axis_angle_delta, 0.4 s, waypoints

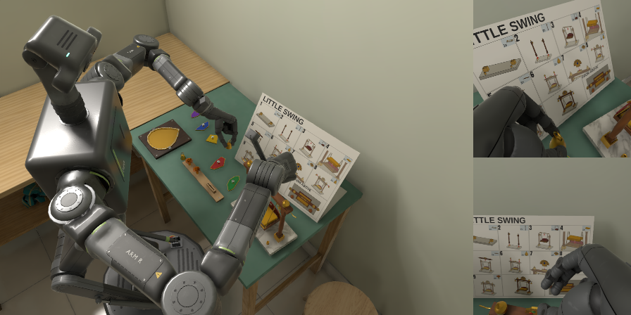R 474 -58 331, -22 52 -82, 94 34 -3, 16, tips 15 31 125, 24 62 126, 7 63 125, -10 40 66, -21 39 59. L 382 166 195, 7 -56 -82, -97 -24 8, 5, tips 15 -32 125, 16 -57 126, 6 -45 62, -10 -43 56, -22 -42 51. Base. Camera 297 -648 1110, 9 63 -77, 99 -13 0

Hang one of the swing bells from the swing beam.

right position: 0.0 0.0 0.0; thumb: 0.0 0.0 0.0; index: 0.0 0.0 0.0; middle: 0.0 0.0 0.0; ring: 0.0 0.0 0.0; little: 0.0 0.0 0.0
left position: -0.2 -6.3 2.0; rotation: 0.02 -0.32 -0.95 13.4; gripper: 0.0; thumb: 0.2 -1.5 -0.4; index: 0.2 1.5 -0.5; middle: 0.0 0.0 0.0; ring: 0.0 0.1 0.0; little: 0.1 0.0 0.0
base: 0.0 0.0 0.0
